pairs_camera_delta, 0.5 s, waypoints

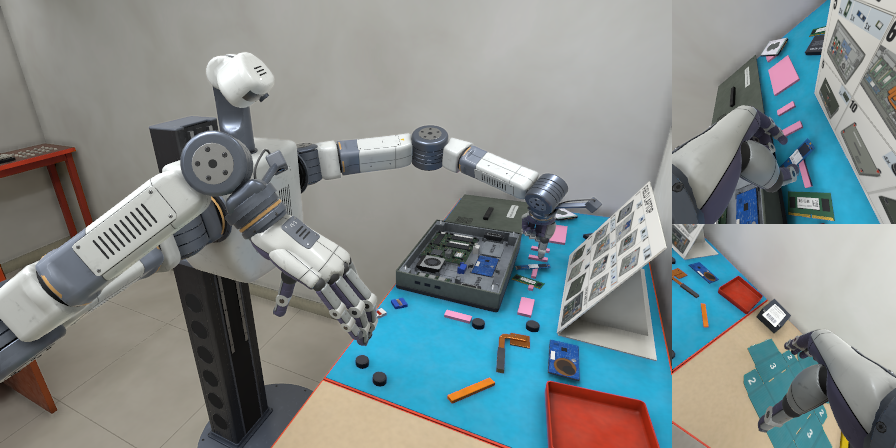R -17 115 534, 5 91 41, 94 9 -32, 96, tips 15 -12 123, 21 106 124, 4 106 125, -13 107 122, -28 104 102. L 549 69 1140, 6 91 40, -38 39 -84, 20, tips 15 -22 124, 15 -71 126, 6 -43 75, -10 -40 66, -21 -39 60. Base. Camera 628, -5 -91 -41

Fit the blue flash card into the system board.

R: position x=+0 y=+0 z=+0 | L: position x=+19 y=+38 z=+28 rotation rx=-4.6 ry=-5.9 rz=-10.7 grip=-1 thumb thumb_x=+0 thumb_y=+0 thumb_z=+0 index index_x=+0 index_y=+0 index_z=+0 middle middle_x=+0 middle_y=+0 middle_z=+0 ring ring_x=+0 ring_y=+0 ring_z=+0 little little_x=+0 little_y=+0 little_z=+0 | base forward=+0 left=+0 turn_left=+0.0
